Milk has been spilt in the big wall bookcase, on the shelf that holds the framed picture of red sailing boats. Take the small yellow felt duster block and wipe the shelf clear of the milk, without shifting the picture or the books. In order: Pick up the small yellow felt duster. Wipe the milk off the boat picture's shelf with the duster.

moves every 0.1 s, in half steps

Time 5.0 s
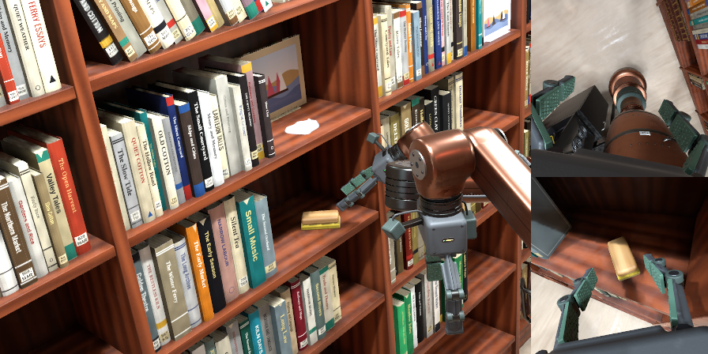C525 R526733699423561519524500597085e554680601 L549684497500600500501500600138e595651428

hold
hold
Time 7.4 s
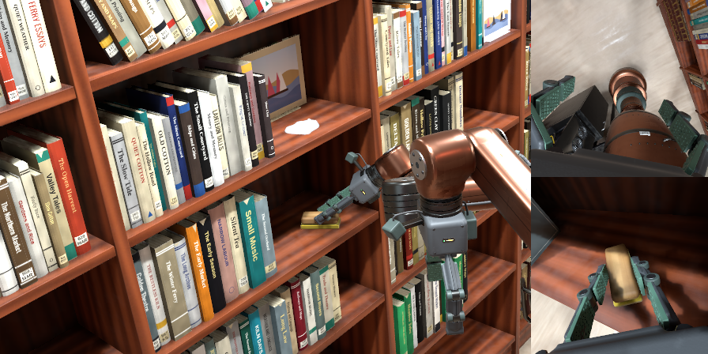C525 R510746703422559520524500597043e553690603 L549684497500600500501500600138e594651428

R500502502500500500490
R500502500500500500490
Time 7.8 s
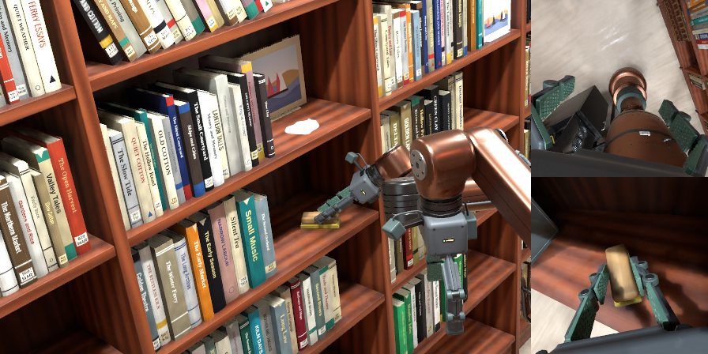C525 R510746703422559520525500597040e553690603 L549684497500600500501500600138e594651428

hold
R508476497
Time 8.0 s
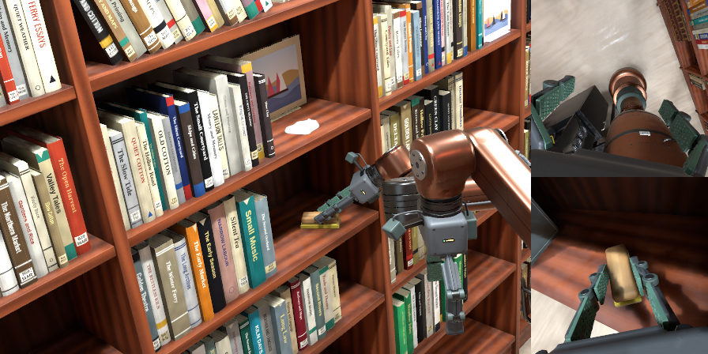C525 R510746703422559520525500597040e553690603 L549684497500600500501500600138e594651428

R518450487500500498500
R532424466497504492500
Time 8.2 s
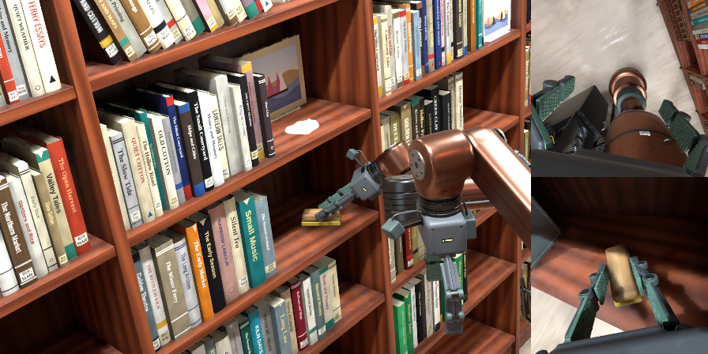C525 R512742703422559520525500597040e553688602 L548684497500600500501500600138e594651428

R548416439496508487500
R558414416493512481500
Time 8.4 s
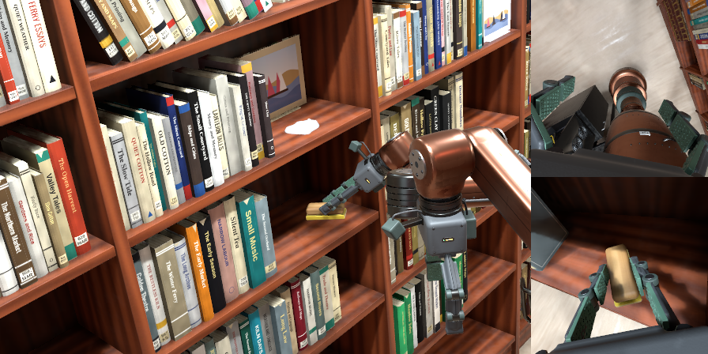C525 R515735697425562521527500596040e554683598 L549684497500600500501500600138e594651428

R562416404492514477500
R564418401491516475500
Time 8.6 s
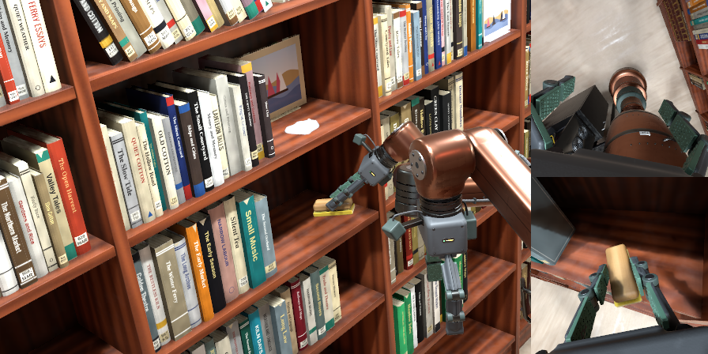C525 R520728689430567523531500595040e558677588 L549684497500600500501500600138e594651428

R566416401490516477500
R562410406492518479500e579424386
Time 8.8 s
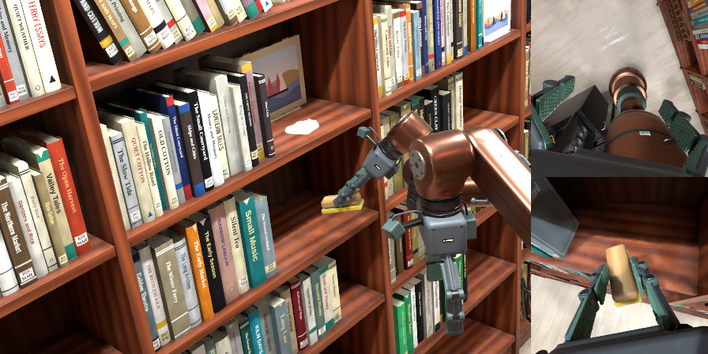C525 R525722681435572524536500593040e563672578 L549684497500600500501500600138e594651428

R559400412493518481500e583428396
R554390425495522485500e587434405
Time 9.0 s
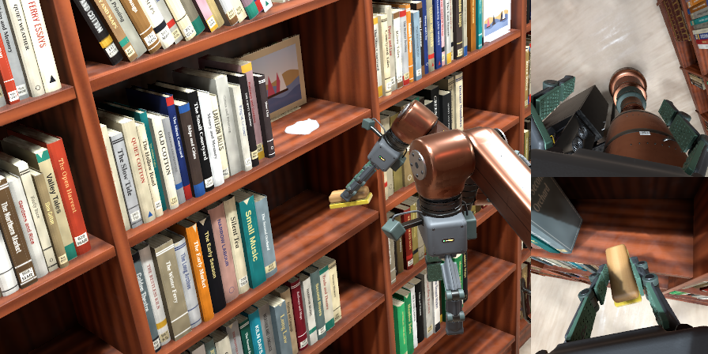C525 R530713674440576526540500591040e569666569 L549684497500600500501500600138e594652428

R546378439496524491500
R537370457499524496500
